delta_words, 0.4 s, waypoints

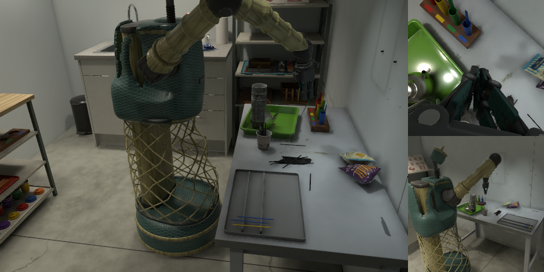R 459 541 1471, 23 96 15, 26 9 -96, 3. Base. Camera 778, -2 45 89, 100 4 0

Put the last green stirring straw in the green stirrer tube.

R right 56 up 16 away 86 tipaway 1 ccw 3 tipright 12 open 1 B500500500
